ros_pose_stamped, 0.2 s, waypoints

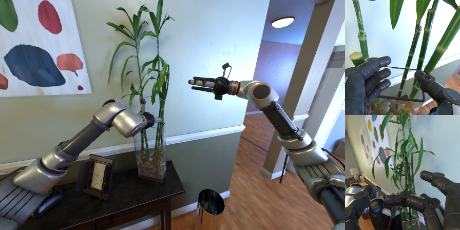R 637 -274 1377, 59 80 10, 81 -58 -10, 26, tips 0 -61 145, 23 38 146, 0 -17 119, -23 38 147. L 724 -85 1192, 86 -44 -27, -45 -89 0, 40, tips 0 30 145, 23 -28 147, 0 -28 147, -23 -28 146. Base. Head -16 19. Camera 140 -26 1410, 91 -26 -33, -28 -96 0
right_pose: {position: {x: 0.6370, y: -0.2741, z: 1.3773}, orientation: {x: -0.612, y: -0.270, z: -0.646, w: 0.367}}
right_gripper: {position: 0.0261}
right_thumb: {thumb_x: 0.0000, thumb_y: -0.0611, thumb_z: 0.1447}
right_index: {index_x: 0.0230, index_y: 0.0380, index_z: 0.1464}
right_middle: {middle_x: 0.0000, middle_y: -0.0173, middle_z: 0.1189}
right_ring: {ring_x: -0.0230, ring_y: 0.0376, ring_z: 0.1467}
left_pose: {position: {x: 0.7238, y: -0.0849, z: 1.1916}, orientation: {x: 0.775, y: -0.185, z: 0.588, w: 0.141}}
left_gripper: {position: 0.0405}
left_thumb: {thumb_x: 0.0000, thumb_y: 0.0300, thumb_z: 0.1450}
left_index: {index_x: 0.0230, index_y: -0.0280, index_z: 0.1467}
left_middle: {middle_x: 0.0000, middle_y: -0.0282, middle_z: 0.1468}
left_ring: {ring_x: -0.0230, ring_y: -0.0279, ring_z: 0.1463}
base: {forward: 0.0000, left: 0.0000, turn_left: 0.000}
head: {pan: -0.281, tilt: 0.331}

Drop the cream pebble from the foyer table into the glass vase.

right_gripper: {position: 0.0263}
right_thumb: {thumb_x: 0.0000, thumb_y: -0.0608, thumb_z: 0.1447}
right_index: {index_x: 0.0230, index_y: 0.0375, index_z: 0.1461}
right_middle: {middle_x: 0.0000, middle_y: -0.0172, middle_z: 0.1189}
right_ring: {ring_x: -0.0230, ring_y: 0.0373, ring_z: 0.1460}
left_gripper: {position: 0.0396}
left_thumb: {thumb_x: 0.0000, thumb_y: 0.0297, thumb_z: 0.1450}
left_middle: {middle_x: 0.0000, middle_y: -0.0276, middle_z: 0.1468}
left_ring: {ring_x: -0.0230, ring_y: -0.0282, ring_z: 0.1462}
base: {forward: 0.0000, left: 0.0001, turn_left: 0.000}
